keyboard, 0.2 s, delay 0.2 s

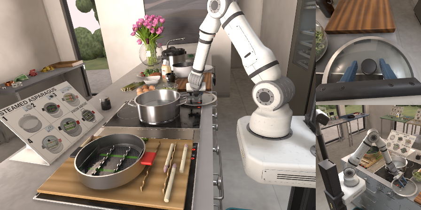R 193 457 1197, 11 68 73, 99 0 -15, 55. Base. Camera 1419, -4 39 92, 99 11 0

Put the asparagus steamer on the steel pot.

> a1 r12 s7
